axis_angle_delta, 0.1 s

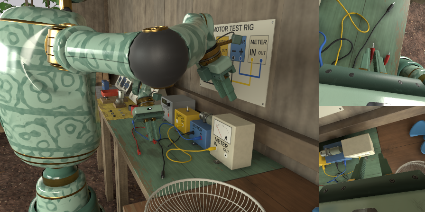R 478 -319 255, 52 0 -86, -1 -100 -1, 34. L 334 -90 54, 2 -55 -83, -100 -2 -1, 10. Base. Camera 44 -893 406, 35 90 -26, 93 -36 0

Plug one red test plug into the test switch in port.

right position: 0.0 0.0 0.0
left position: 0.9 1.3 2.8; rotation: 0.00 0.00 1.00 8.5; gripper: 0.0
base: 0.0 0.0 0.0
